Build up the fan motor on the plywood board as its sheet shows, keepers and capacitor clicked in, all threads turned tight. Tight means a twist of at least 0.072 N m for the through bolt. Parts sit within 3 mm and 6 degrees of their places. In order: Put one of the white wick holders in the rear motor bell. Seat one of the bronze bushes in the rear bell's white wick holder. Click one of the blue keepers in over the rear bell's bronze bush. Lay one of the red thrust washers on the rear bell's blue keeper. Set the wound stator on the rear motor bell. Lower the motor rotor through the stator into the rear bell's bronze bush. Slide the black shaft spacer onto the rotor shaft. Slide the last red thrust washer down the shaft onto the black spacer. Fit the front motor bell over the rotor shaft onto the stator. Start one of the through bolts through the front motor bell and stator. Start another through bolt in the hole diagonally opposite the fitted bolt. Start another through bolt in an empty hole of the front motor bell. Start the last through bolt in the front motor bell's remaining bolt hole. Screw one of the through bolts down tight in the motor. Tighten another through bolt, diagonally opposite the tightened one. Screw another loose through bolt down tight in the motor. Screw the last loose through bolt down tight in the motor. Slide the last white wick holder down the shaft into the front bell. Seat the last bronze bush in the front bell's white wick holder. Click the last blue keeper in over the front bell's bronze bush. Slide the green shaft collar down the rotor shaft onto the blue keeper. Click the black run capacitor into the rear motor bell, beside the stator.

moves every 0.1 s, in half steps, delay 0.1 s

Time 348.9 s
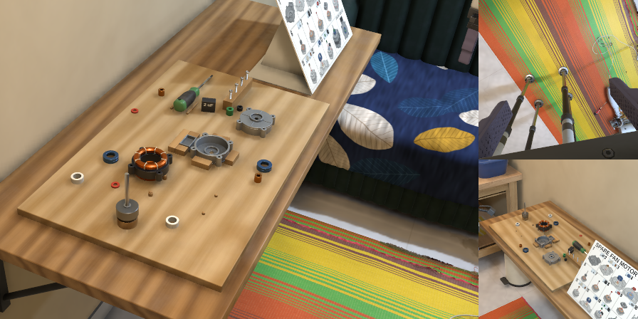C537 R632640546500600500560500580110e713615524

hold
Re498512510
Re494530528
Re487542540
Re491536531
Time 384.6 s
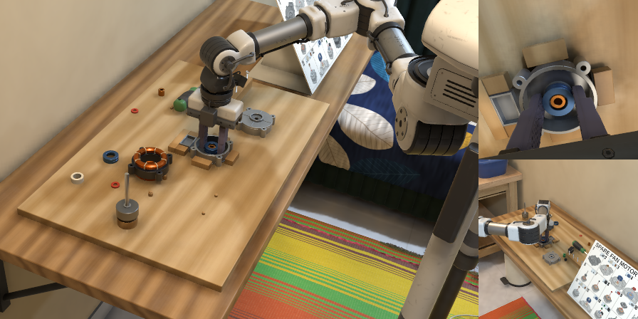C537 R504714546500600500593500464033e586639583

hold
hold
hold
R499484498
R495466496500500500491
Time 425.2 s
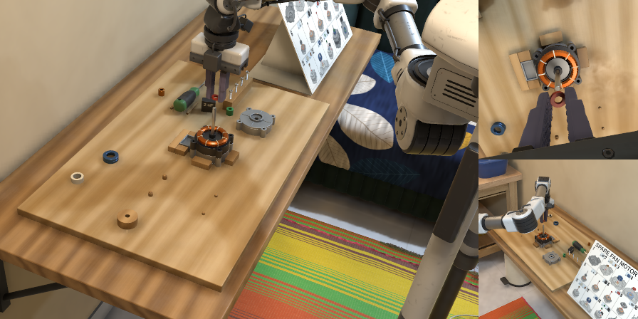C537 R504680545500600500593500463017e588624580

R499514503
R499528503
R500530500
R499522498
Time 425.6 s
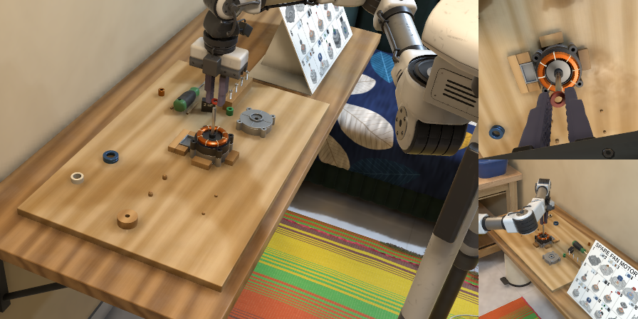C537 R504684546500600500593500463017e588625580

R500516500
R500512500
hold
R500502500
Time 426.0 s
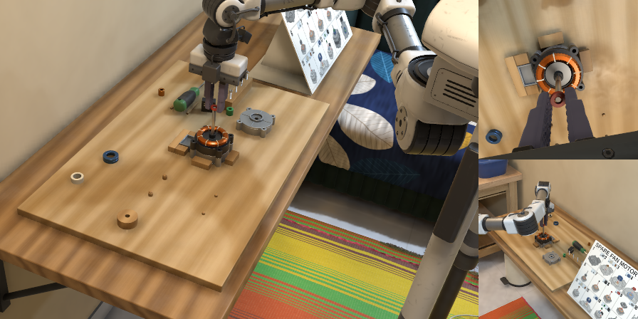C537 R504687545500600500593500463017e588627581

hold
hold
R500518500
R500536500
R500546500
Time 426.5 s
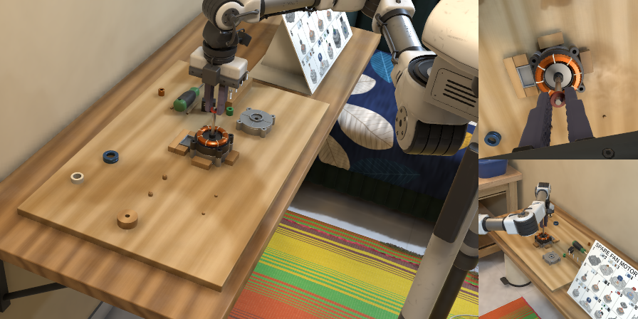C537 R504690545500600500593500463017e588627581

R500546500
R500546500
R500542500
R500532500
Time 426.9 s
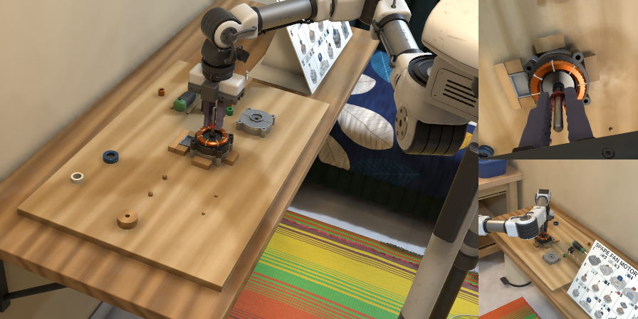C537 R504699545500600500593500463017e587632582

R500520500
hold
hold
R500502500500500500510
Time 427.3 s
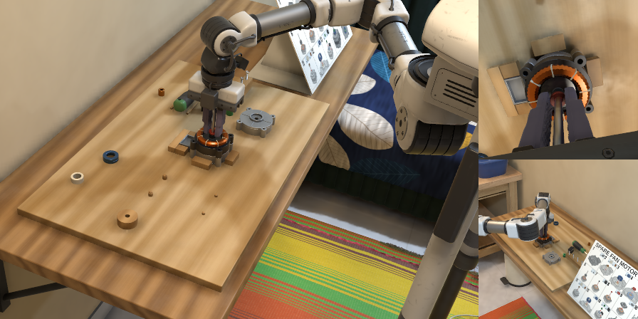C537 R504703545500600500593500463017e587634582

R500502500500500500508
hold
hold
hold
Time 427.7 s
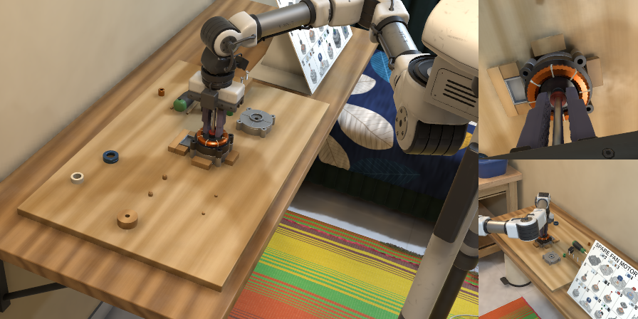C537 R504703545500600500593500463025e587634582

hold
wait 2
R500476500
R500452500
R500436500
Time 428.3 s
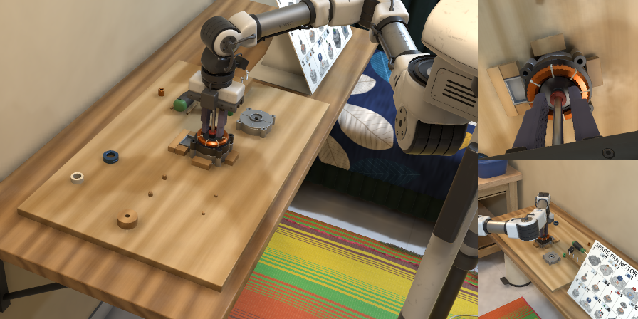C537 R504701545500600500593500463025e587633582

R500430500
R500426500
R504430502500500500540
R514442517500500500540
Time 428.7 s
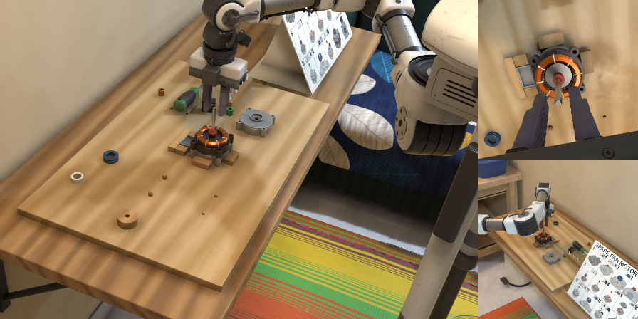C537 R504687545500600500593500463025e588627581

R528460537500500500540
R549500562500498500540
R565536580500498500540
R572558588499500498540
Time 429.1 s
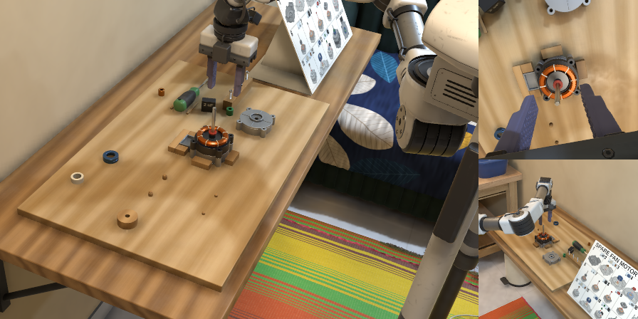C537 R510679553499600500593501464056e597624581

R571560586499500498530
R561554573
R547548558
R532546539502500499500
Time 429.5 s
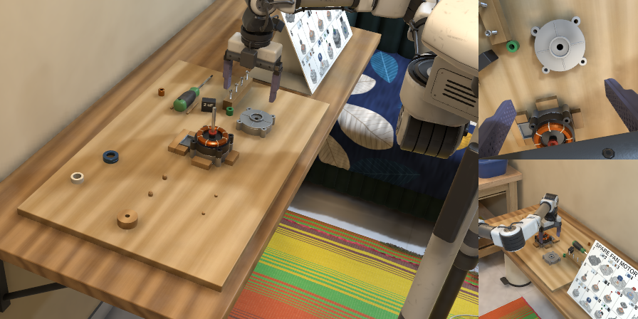C537 R524691570500600499593500464101e614632582

R521544525
R512544514
R507540508
R502526503
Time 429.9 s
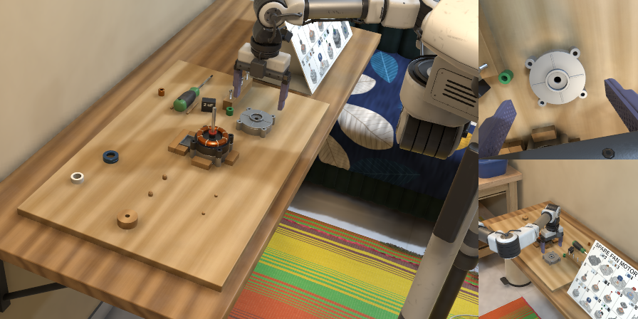C537 R529700577500600500593500464101e620637582

hold
hold
hold
R497518499
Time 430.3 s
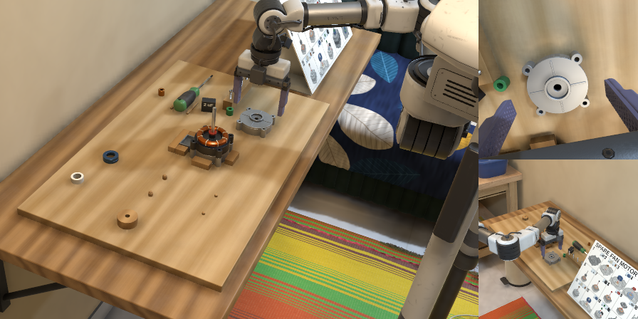C537 R530704577500600500593500464101e620639582

R497534499
R497540499e498526504
R500536500e499524503
R500534500e499522503
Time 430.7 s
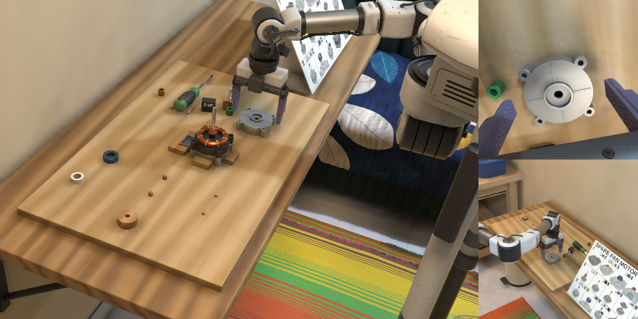C537 R529710577500600500593500464101e619642583

R500530500
R500520500
hold
hold
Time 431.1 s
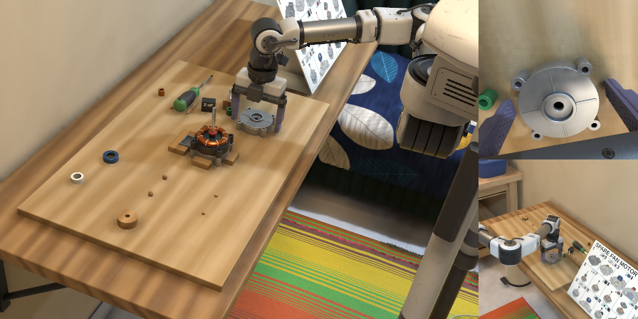C537 R529716577500600500593500464101e619646583

R500498500500500500460
R500500500500500500460
R500500500500500500460
hold
R500500500500500500460
R500500500500500500460
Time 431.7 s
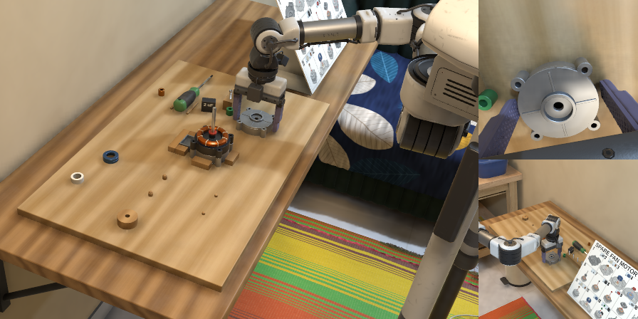C537 R529715577500600500593500464084e619646583

R500500500500500500490
R500500500500500500490
R500500500500500500490
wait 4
R498478497
R494454494
R489436485
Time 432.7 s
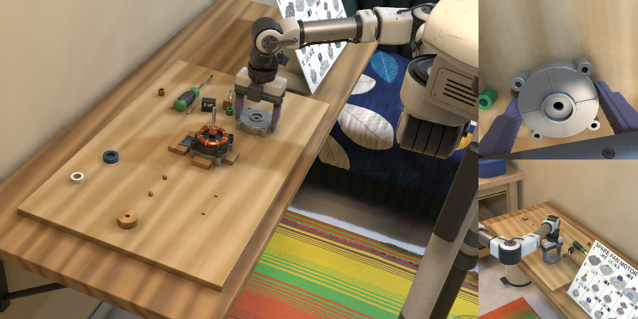C537 R529714577500600500593500464080e619645583

R482428476
R469414462
R459404450500502500500
R453400442
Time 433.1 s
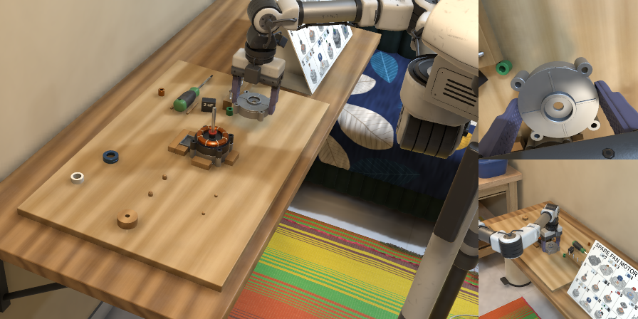C537 R525699572500600500593500464080e615637583

R451402438
R444420431
R437444423
R443480429500502500500
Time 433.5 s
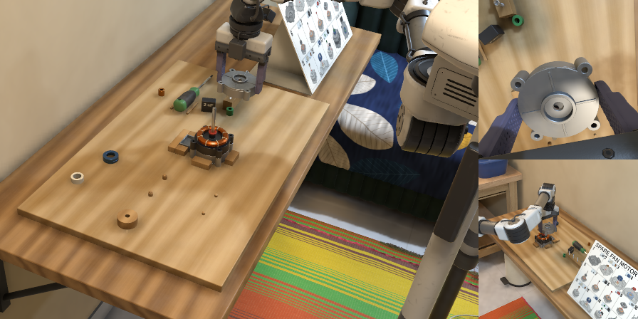C537 R515679559500600500593500463080e602626582

R455508443
R472530463
R484540479
R493544492
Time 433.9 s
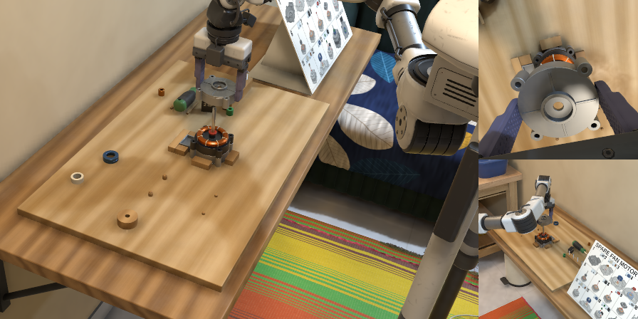C537 R505679546501600500593500462080e589624580

R497540499
R500524500
hold
hold
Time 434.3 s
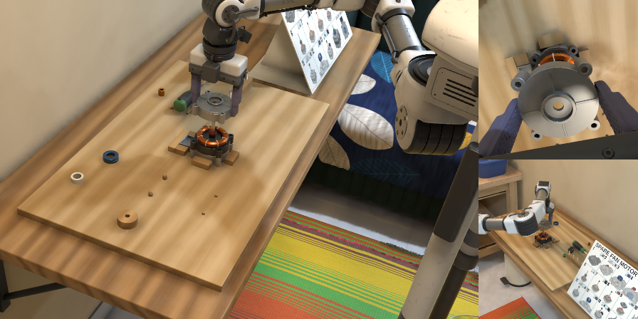C537 R504687545500600500593500462080e588627581

hold
R501508502
R501516502
R501520502
R499522503
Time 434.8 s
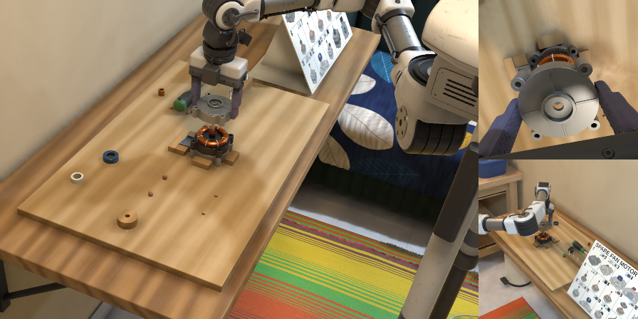C537 R504689545500600500593500462080e588628581

R500532500
R500542500
R500544500
R500540500
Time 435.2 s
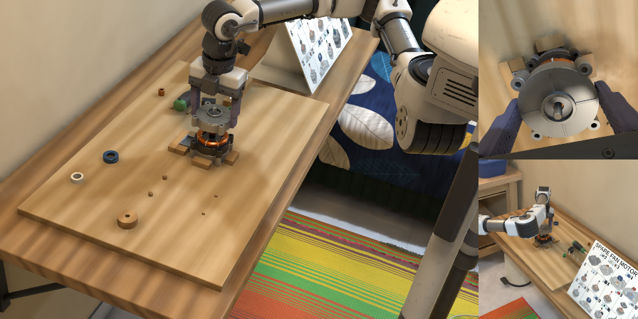C537 R504695546500600500593500462080e587631582

R500524500
hold
hold
hold
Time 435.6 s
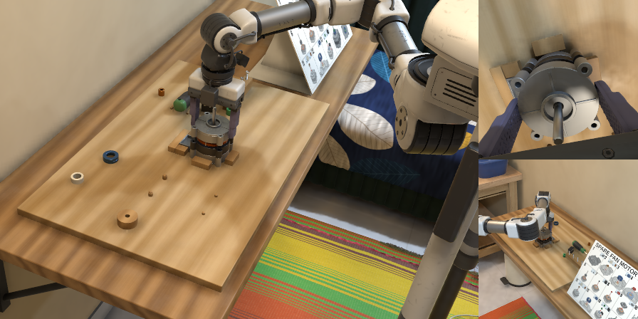C537 R504701546500600500593500462080e587634582

hold
R500506500500498500500
R499512498
R499514498
R500510500
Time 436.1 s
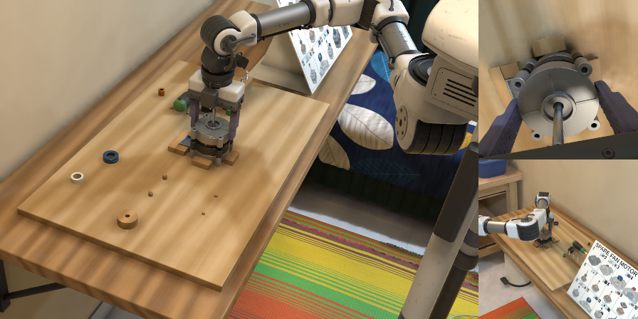C537 R504702545500600500593500463080e587635582

hold
hold
hold
R501504497
R501508497
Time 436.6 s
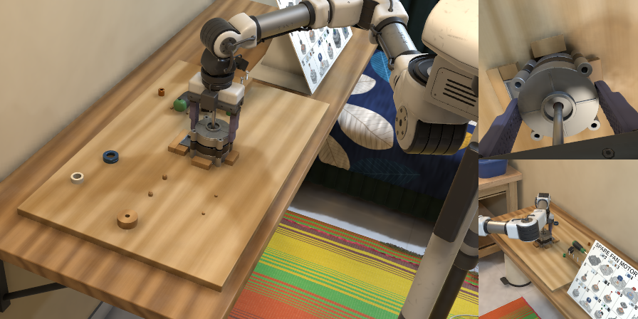C537 R504704545500600500593500463080e587635583

R500506500
hold
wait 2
R500502500500502500513
hold
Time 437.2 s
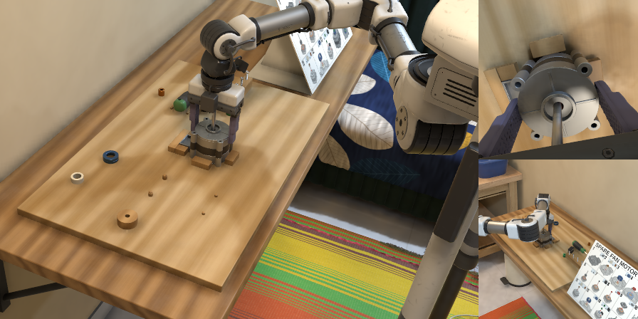C537 R504704545500600500593500463080e586636583

hold
hold
hold
hold
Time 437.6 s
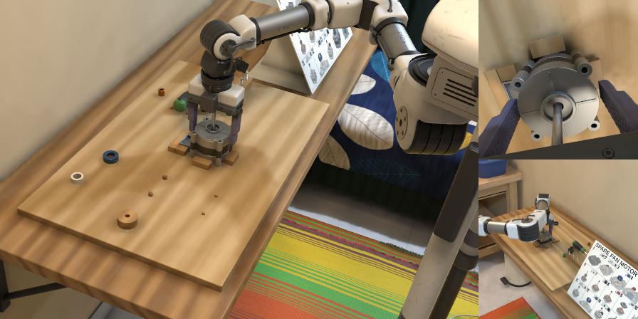C537 R504705545500600500593500462093e586636583

hold
hold
R500478500
R500452500
R500436500
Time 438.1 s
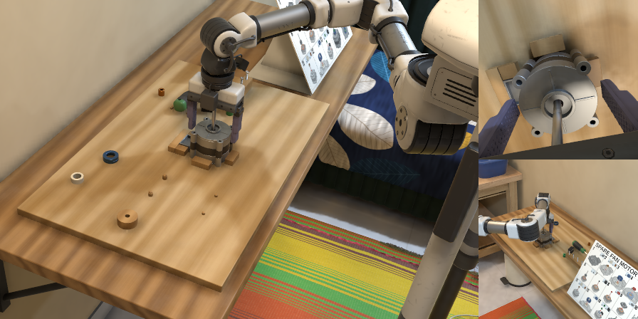C537 R504702545500600500593500463093e586635583

R500430500
R500428500
R501428502500498500460
R502434511500492500460
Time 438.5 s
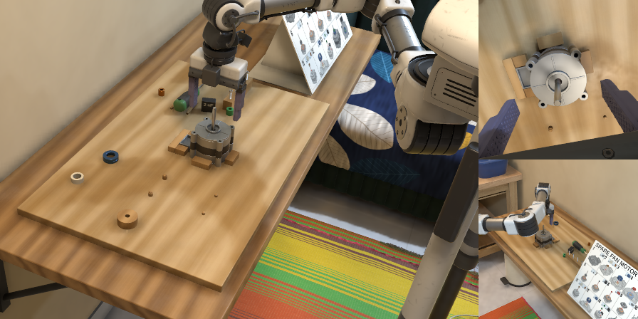C537 R504687545500600500593500463093e588628581

R504444528500486500460
R509472552500472500500
R513502578500458500500
R517526601500446500500
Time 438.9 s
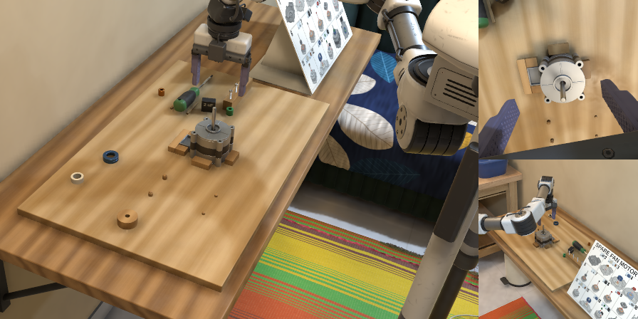C537 R506678553500600500597500477093e591625581

R519536614500438500460
R521538620502434499460
R520538618502432499464
R518536603500434500500
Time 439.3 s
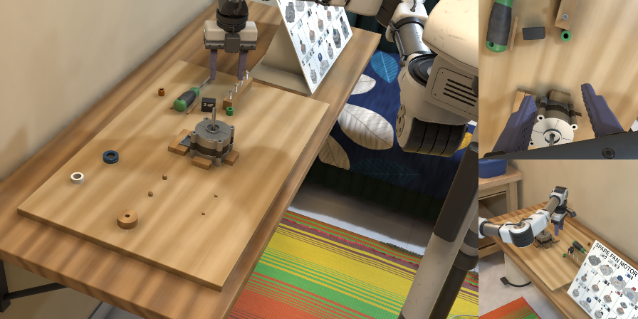C537 R509685577500600500597500522044e599634584

R516534583500440500500
R511536558502462499500
R505538536
R502542520
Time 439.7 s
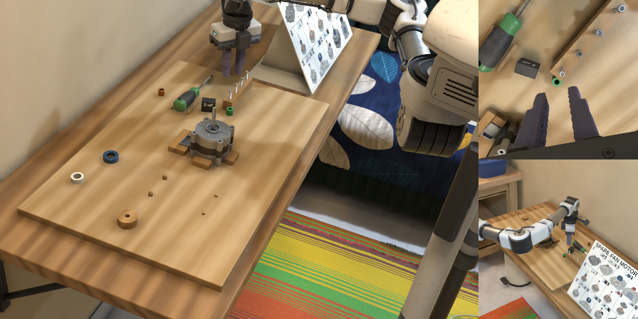C537 R512693593500600500584500554024e602641585

R500540512501500502500
R501526506
hold
hold
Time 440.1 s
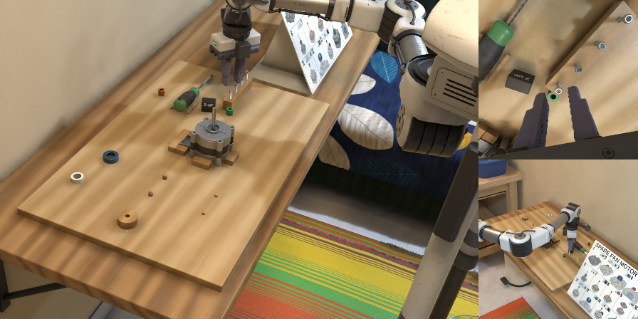C537 R512699595500600500584500554024e603644585

hold
R499514498
R501528497
R501532497
R502526499
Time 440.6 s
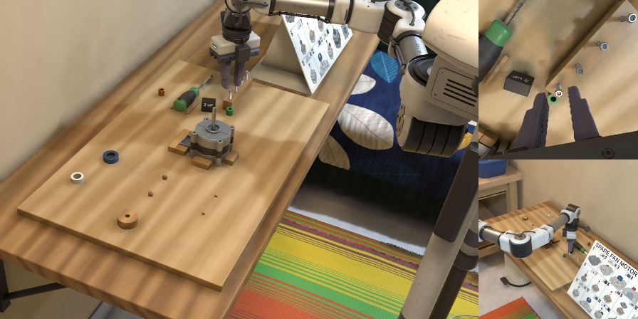C537 R512702595500600500584500554024e603646585

R500516500
hold
hold
R500498500500500500477
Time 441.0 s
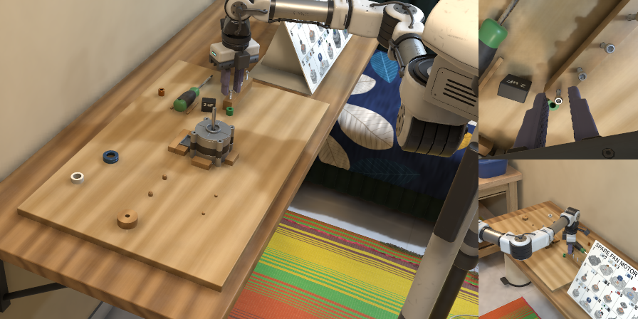C537 R512706595500600500584500554024e603648585

hold
hold
hold
hold
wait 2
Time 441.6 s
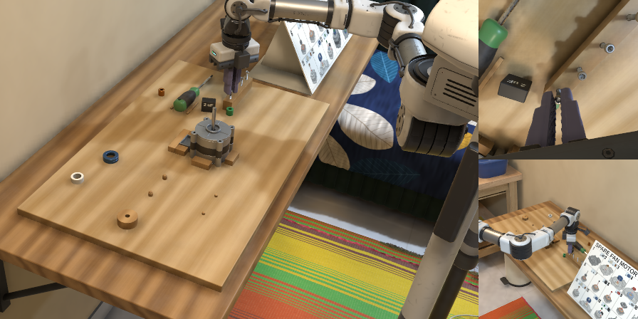C537 R512705595500600500584500554008e603647585

hold
R500480500
R499458498
R499440494
R496436486500496500500
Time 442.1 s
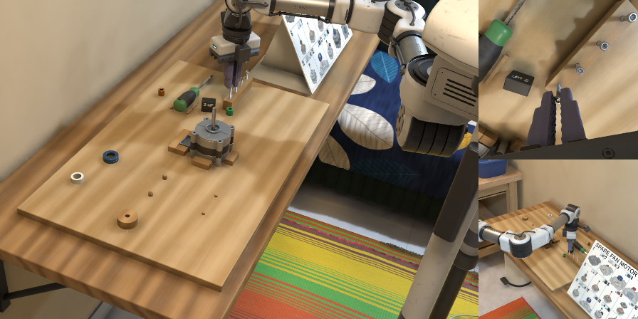C537 R512700595499600500584501554008e603645585

R489438469500480500500
R483446447499460498500
R475454420499440498500
R467460399500428500500
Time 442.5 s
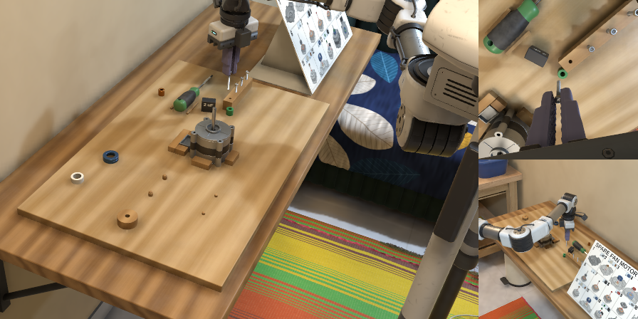C537 R510687586500600500571500570008e601639584

R463464392500426500500
R466466397500428500500
R472472412499438498500
R478482430499452498500
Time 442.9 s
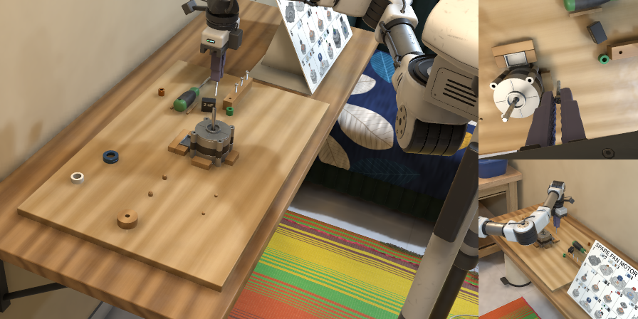C537 R503680564500600500526500597008e592635583

R485502453500468500500
R490522471500480500500
R495536487498490501500
R497538495
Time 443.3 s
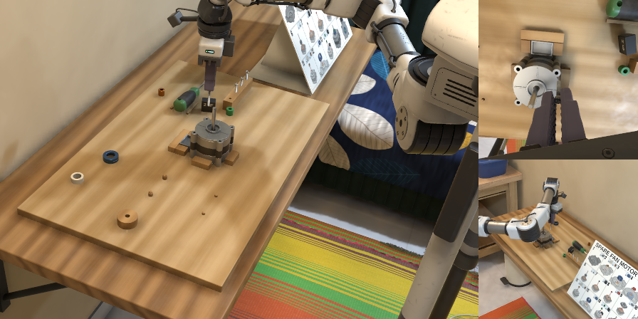C537 R500681555500600500504500600008e586636583

R500526500
hold
hold
R500500500
hold
